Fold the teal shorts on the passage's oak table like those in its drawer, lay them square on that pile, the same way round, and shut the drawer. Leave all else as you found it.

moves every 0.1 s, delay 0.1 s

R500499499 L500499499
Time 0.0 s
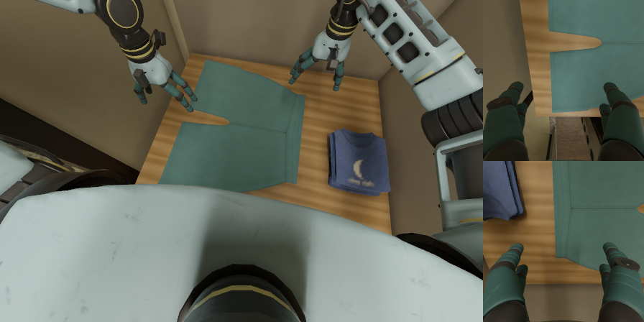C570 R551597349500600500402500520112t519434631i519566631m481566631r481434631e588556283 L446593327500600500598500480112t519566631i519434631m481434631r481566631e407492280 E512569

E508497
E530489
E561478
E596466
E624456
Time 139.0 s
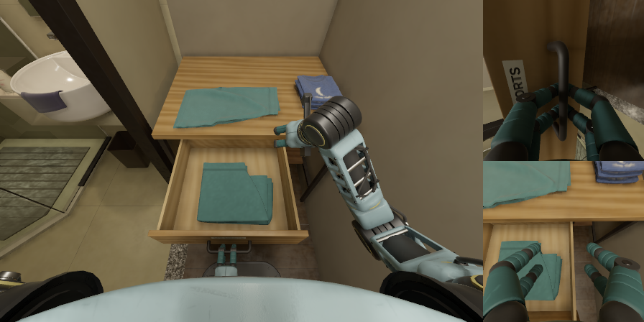C556 R534594331500582558600500499065t519459631i519541631m481541631r481459631e577603267 L486660268501550587499587450000t519502629i519495630m481496630r481503630e412611221 E500555

L499499499
hold
Lt500476483i500537468m500536469r500464468
Lt500491495i500518489m500518490r500483489
Lt500506502i500496501m500495501r500506501
Lt500518502i500484501m500483501r500517501
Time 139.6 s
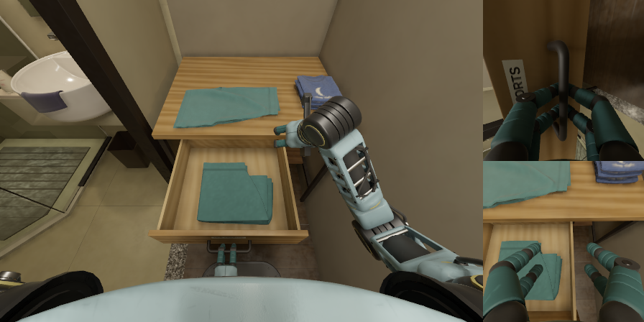C555 R534594331500582558600500499065t519459631i519541631m481541631r481459631e577603267 L486660268501550587499587450000t519504629i519494630m481495630r481506631e412611222 E500555

Lt500520502i500481501m500480502r500519501
Lt500516501i500484500m500484501r500516500
hold
hold
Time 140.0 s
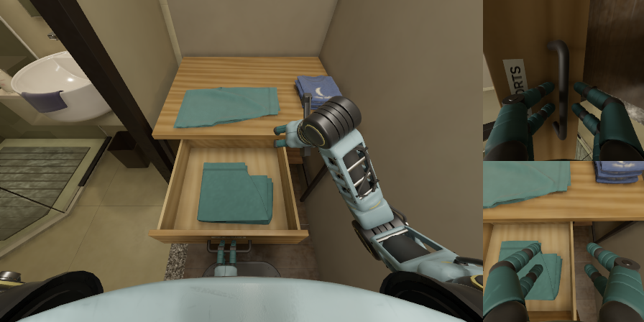C555 R534594332500582558600500499065t519459631i519541631m481541631r481459631e577603267 L486660268501550587499587450030t519524631i519478631m481478631r481523631e412611222 E500555

Li500496500m500496500
Lm500495500
Li500496501
Lm500495501
Li500496501
L500499500m500495501
L500499499i500496501
L500498497
L500497495
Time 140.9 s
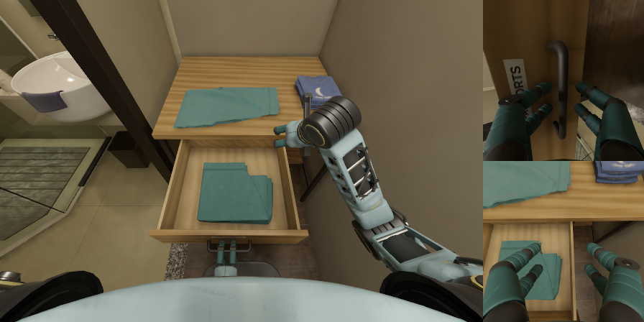C555 R534594332500582558600500499065t519459631i519541631m481541631r481459631e577603267 L486660267501550587499587450034t519525631i519475631m481475631r481525631e412611222 E500555

L500496494
L500496493i500501500m500501500
L500496492m500502500
L500496492m500503500
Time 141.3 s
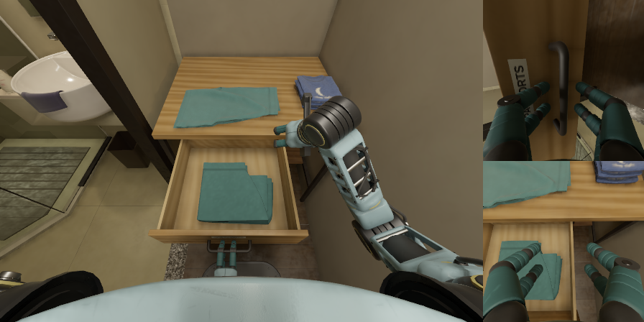C555 R534594332500582558600500499065t519459631i519541631m481541631r481459631e577603267 L486659266501550587499587450036t519525631i519473632m481472631r481525631e411611221 E500555

L500496492i500502500
L500496493
L500496493
L500496493t500502500i500498500m500498500r500502500
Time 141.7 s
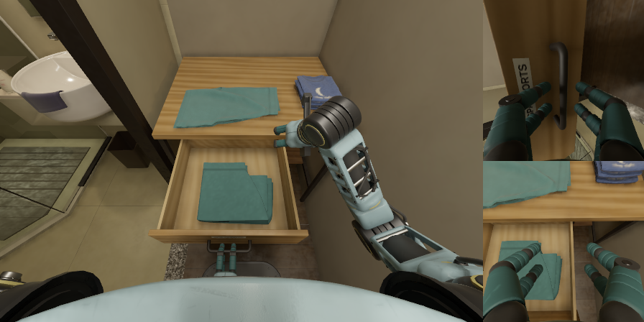C555 R534594332500582558600500499065t519459631i519541631m481541631r481459631e577603267 L486657263501550587499587450034t519525631i519475632m481475631r481525631e411611219 E500555

L499491493502500500500t500503500m500497500r500503500
L498484495503500500500
L497478496505500500500
L498476497506500500500
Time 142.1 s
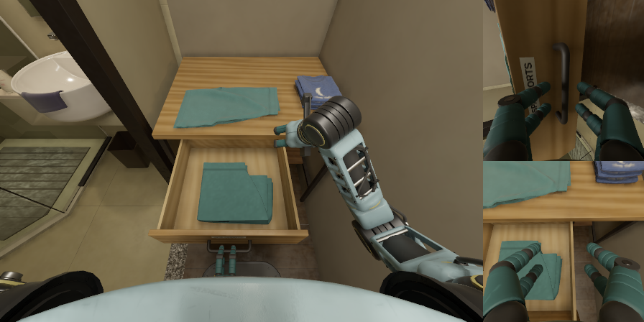C555 R534594332500582558600500499065t519459631i519541631m481541631r481459631e577603267 L485654262501548588499588452038t519528631i519473632m481472631r481527631e410610218 E500555

L498475497506500500500
L498475497506500500500
L497474499507500500500
L497473503509500500500e496499504
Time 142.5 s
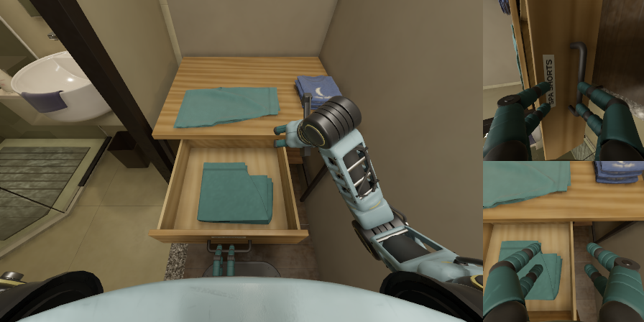C555 R534594332500582558600500499065t519459631i519541631m481541631r481459631e577603267 L485646261502543590499590457039t519528631i519473632m481472631r481528631e409609217 E500555

L496471506510499500500e496500506
L497471507511500500500
L497471507511500500500
L496471507511500500500
